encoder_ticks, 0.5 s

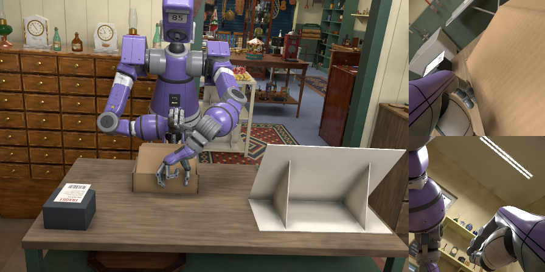R joints 54 21 -86 117 -85 -88 83, 438 23 192, 98 -2 -17, 17 -1 98, 0, tips 15 44 123, 24 50 125, 5 49 124, -10 40 64. L joints 93 12 -66 43 -88 64 113, 639 18 53, 12 1 -99, -9 100 0, 60, tips 15 -9 124, 23 -84 125, 7 -84 125, -10 -40 66. Torso joints 447. Base. Camera 1776 22 630, -94 7 -33, 5 100 7
2663,2285,1074,3382,1077,1051,2991,0,15,44,123,24,50,125,5,49,124,-10,40,64,3111,2184,1300,2542,1050,2780,3334,60,15,-9,124,23,-84,125,7,-84,125,-10,-40,66,447,0,0,2048

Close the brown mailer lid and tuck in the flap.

2665,2285,1050,3383,1048,1031,2993,0,15,45,123,24,49,125,6,49,125,-10,41,60,3111,2184,1300,2541,1050,2780,3333,60,15,-9,124,23,-84,125,7,-84,125,-10,-40,67,447,0,0,2048
